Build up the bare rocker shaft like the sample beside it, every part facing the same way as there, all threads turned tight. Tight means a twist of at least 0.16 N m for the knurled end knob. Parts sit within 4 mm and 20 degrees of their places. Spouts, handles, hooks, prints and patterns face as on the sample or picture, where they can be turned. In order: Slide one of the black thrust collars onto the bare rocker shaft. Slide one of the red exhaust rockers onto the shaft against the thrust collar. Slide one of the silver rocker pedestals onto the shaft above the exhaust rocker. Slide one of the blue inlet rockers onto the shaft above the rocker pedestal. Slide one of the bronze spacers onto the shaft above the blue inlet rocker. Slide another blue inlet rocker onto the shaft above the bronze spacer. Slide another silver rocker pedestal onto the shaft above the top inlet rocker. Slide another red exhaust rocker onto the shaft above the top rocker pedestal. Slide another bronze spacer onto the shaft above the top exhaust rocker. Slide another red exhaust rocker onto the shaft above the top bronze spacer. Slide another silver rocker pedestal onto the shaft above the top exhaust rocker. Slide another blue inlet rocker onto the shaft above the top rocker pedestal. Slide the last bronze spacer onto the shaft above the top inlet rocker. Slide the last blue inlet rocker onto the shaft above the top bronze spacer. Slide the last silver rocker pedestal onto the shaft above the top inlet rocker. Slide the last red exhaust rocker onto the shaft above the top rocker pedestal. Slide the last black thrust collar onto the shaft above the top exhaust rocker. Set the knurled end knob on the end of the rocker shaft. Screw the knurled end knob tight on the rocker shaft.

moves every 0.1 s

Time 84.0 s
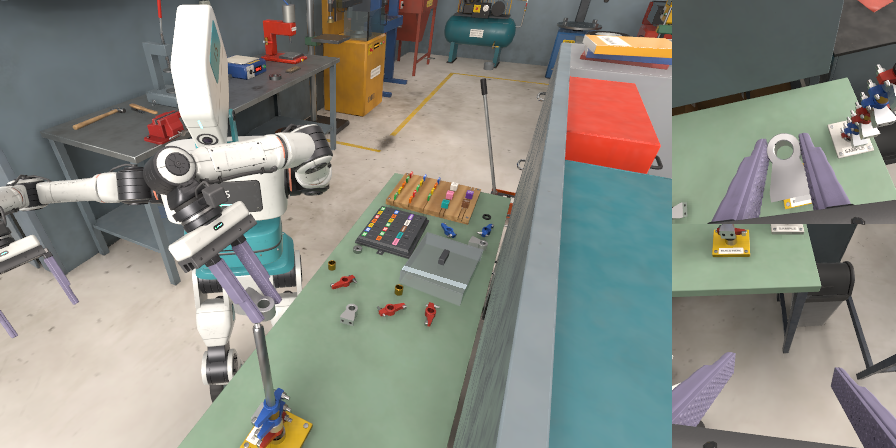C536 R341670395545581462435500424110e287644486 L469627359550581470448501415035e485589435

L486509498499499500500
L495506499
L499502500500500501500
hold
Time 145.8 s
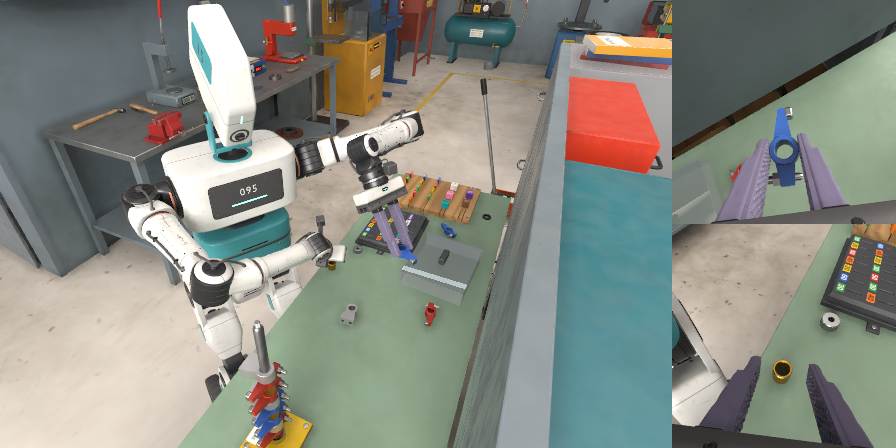C536 R496716499513572568598500481053e432652404 L539656431535581453420501440031e554613526

L463479461499518500500e494485468
L463479461500518500500e493486468
L462479461499518500500e491487468
L462480461499518501500e489488468
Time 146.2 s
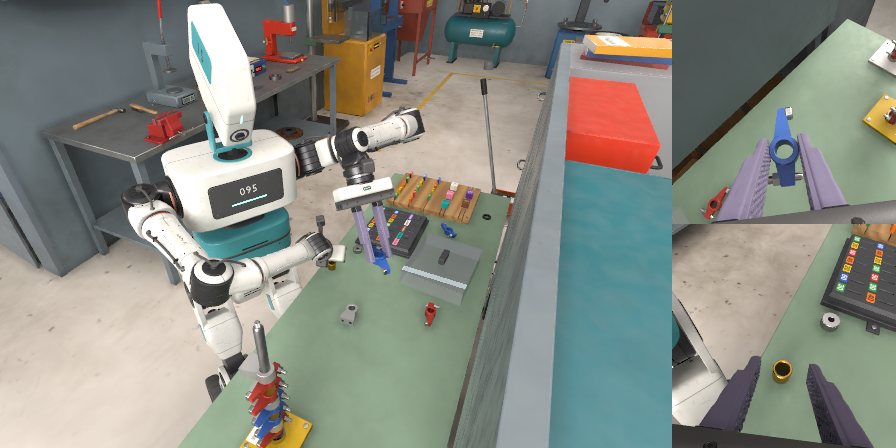C536 R496716499513572568598500481053e432652404 L522647414521581445407501464031e550607511

L462479462499518500500
L462479462499518500500
L461479462499518500500
L462479462499518500500
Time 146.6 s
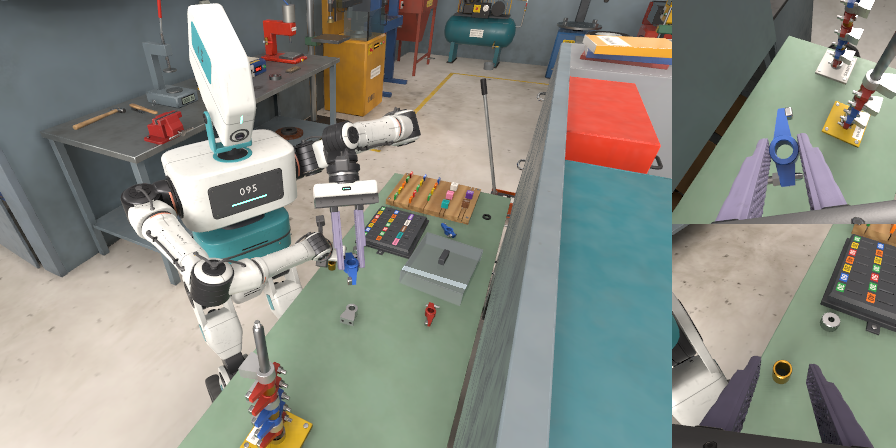C536 R496716499513572568598500481053e432652404 L505638398505581442400500491031e544603496

L462479462500518500500
L462479462499518500500
L461480462499517500500
L461482462499517500500
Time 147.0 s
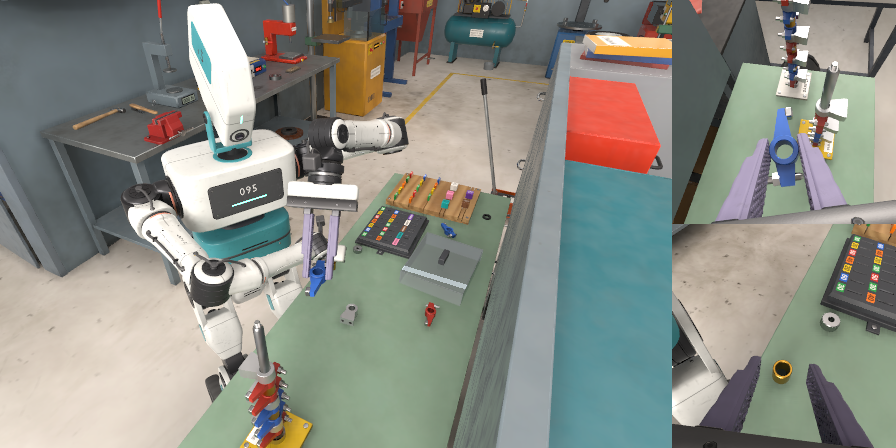C536 R496716499513572568598500481053e432652404 L488629381490581443402500518031e532601479

L461486462499516500500
L462492461499514500500
L464498463499512500500
L469502467498509500500
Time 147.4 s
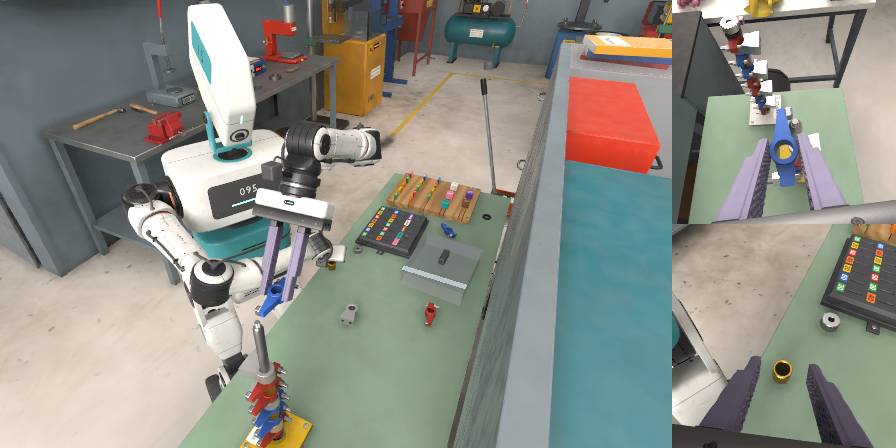C536 R496716499513572568598500481053e432652404 L471626365477582447408500540031e513602463

L481502480498505500500
hold
hold
L502500500
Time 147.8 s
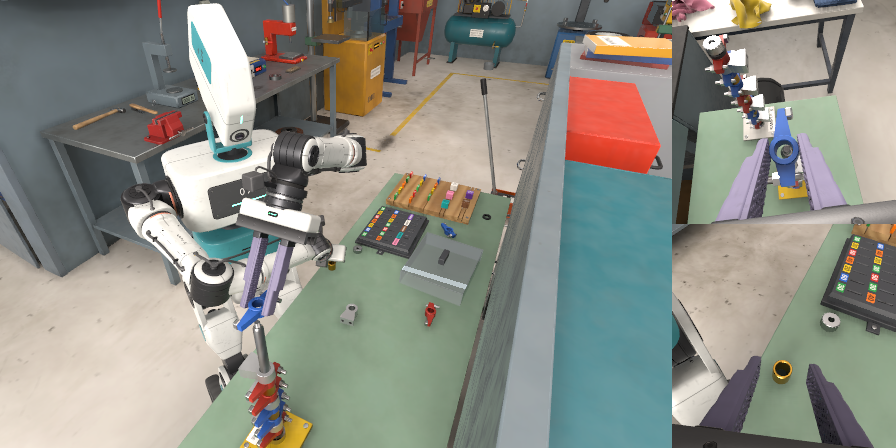C536 R496716499513572568598500481053e432652404 L466626360475581447410501544031e507603460

hold
L497504496500501500500
L495508493500502500500
L496507494
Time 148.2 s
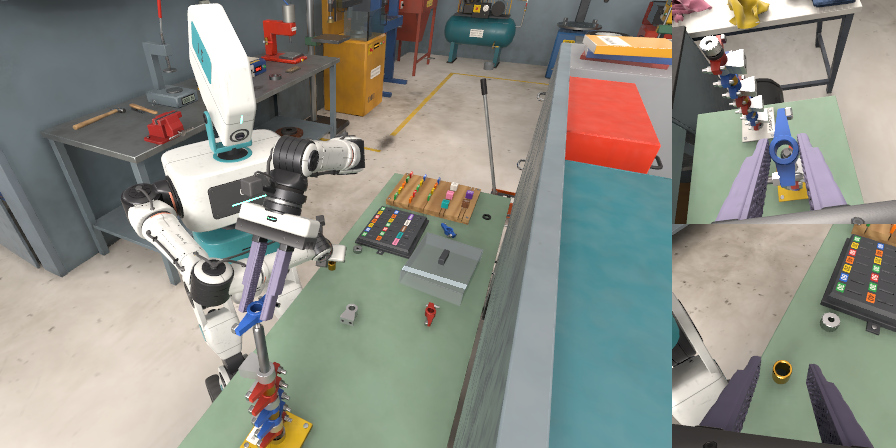C536 R496716499513572568598500481053e432652404 L465629358474581447411500545031e506604459

hold
hold
hold
hold
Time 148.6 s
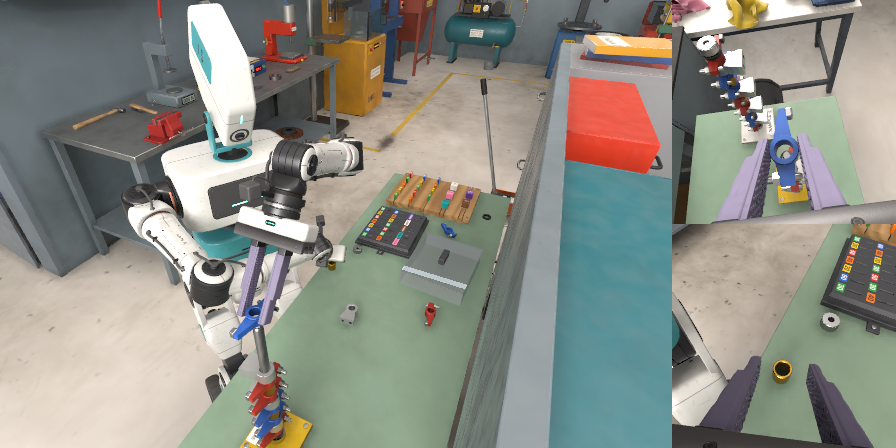C536 R496716499513572568598500481053e432652404 L464629358474581447411500545031e505605458

R501507506 L500506501
R502516512 L499513502
R502522513 L500517501
R502523511 L501519501
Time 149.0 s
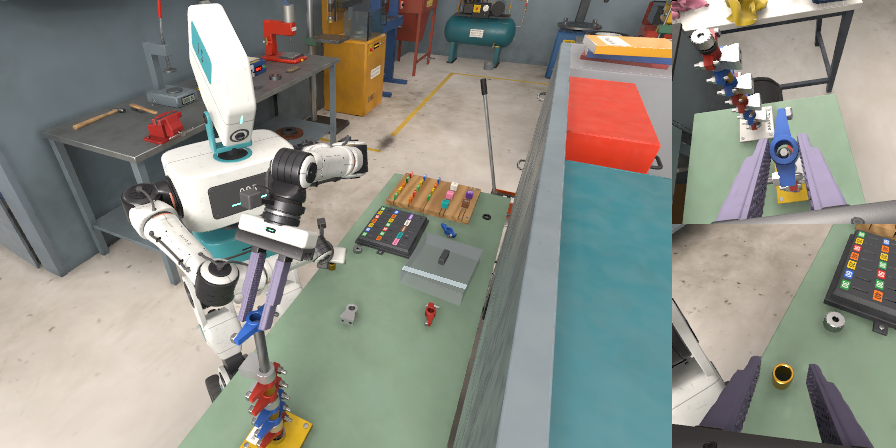C536 R497721503513572568598500481053e434655407 L464634358474581447411501545031e508607458

R501521507 L500524500
R501517503500500500460 L500530500
R501510500500500500460 L500538500
R501504500500500500460 L500543500
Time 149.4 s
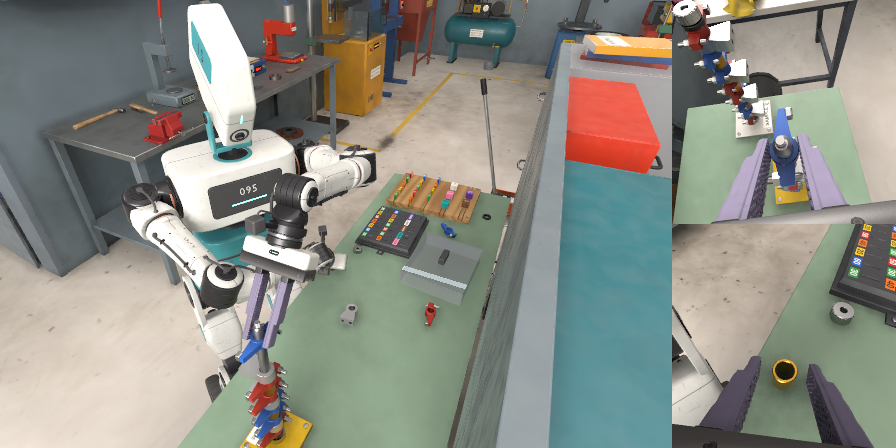C536 R497729505513572568598500481053e435660410 L464647358474581447411501545031e514613459

R500501500 L500541500501500501500
R499500500500500500460 L500533501
R500500499500500500474 L500523500500500500500e505507501
L499514500500500500525
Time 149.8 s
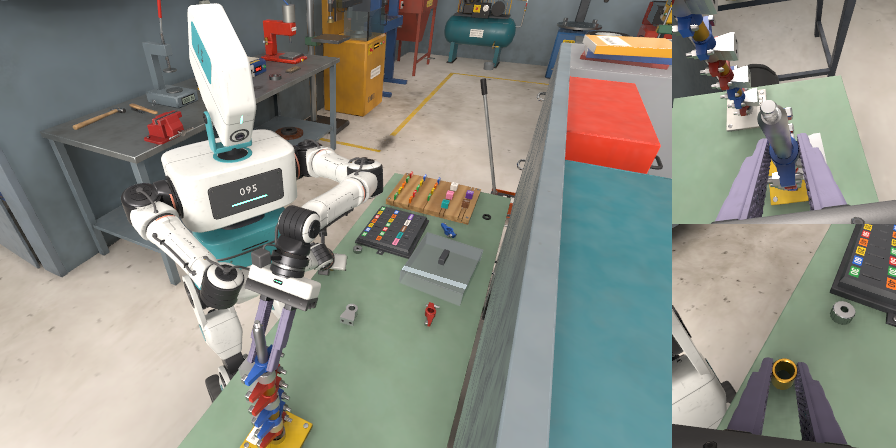C536 R497729505513572568598500481026e435660410 L464662358473581448411500545031e518619459

R500500500 L499506501500500500500
hold
L500500500
hold
